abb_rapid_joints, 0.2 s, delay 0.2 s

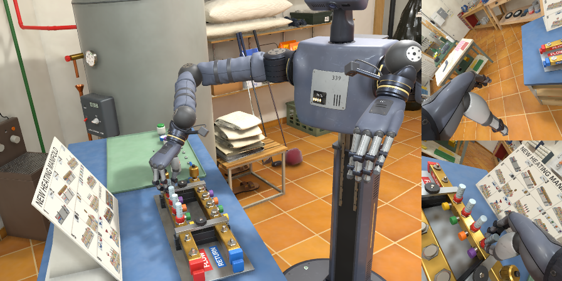R joints 80 63 -93 108 48 -52 61, 576 -277 95, 5 5 -100, 100 1 5, 11, tips 14 32 125, 25 57 126, 5 58 125, -10 43 56, -22 42 51. L joints 81 68 -55 119 72 -91 46, 500 300 307, 0 0 -100, -100 0 0, 96, tips 15 12 123, 21 -106 124, 4 -106 125, -13 -107 122, -28 -104 102. Torso joints 735. Base. Camera 1231 609 682, -64 -67 -38, -70 71 -8
T_ROB_R: MoveAbsJ [79.6,62.6,-93.5,107.9,48.4,-52.2,60.6], vmax, fine, tool0;
T_ROB_R: g_MoveTo 10.6;
T_ROB_R: Set_thumb [13.7,32.0,124.8];
T_ROB_R: Set_index [24.9,56.9,126.0];
T_ROB_R: Set_middle [5.4,58.3,125.0];
T_ROB_R: Set_ring [-10.0,43.2,55.8];
T_ROB_R: Set_little [-21.9,41.7,50.8];
T_ROB_L: MoveAbsJ [81.4,67.6,-54.6,118.8,72.3,-90.8,45.8], vmax, fine, tool0;
T_ROB_L: g_MoveTo 96.0;
T_ROB_L: Set_thumb [15.1,12.0,123.1];
T_ROB_L: Set_index [21.1,-105.7,124.2];
T_ROB_L: Set_middle [4.0,-106.2,125.3];
T_ROB_L: Set_ring [-12.5,-106.9,121.5];
T_ROB_L: Set_little [-28.1,-104.4,102.2];
Set_torso [734.9];
Set_base [0.0,0.0,0.0];

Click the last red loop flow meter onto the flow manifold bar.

T_ROB_R: MoveAbsJ [82.4,64.6,-91.7,109.9,52.7,-55.1,57.7], vmax, fine, tool0;
T_ROB_R: g_MoveTo 37.2;
T_ROB_R: Set_thumb [14.6,17.2,123.8];
T_ROB_R: Set_index [24.2,75.5,124.9];
T_ROB_R: Set_middle [5.9,75.5,124.9];
T_ROB_R: Set_ring [-10.0,41.7,59.3];
T_ROB_R: Set_little [-21.9,40.2,54.3];
T_ROB_L: MoveAbsJ [81.4,67.7,-54.6,118.9,72.4,-90.8,45.9], vmax, fine, tool0;
Set_base [0.1,0.0,0.0];
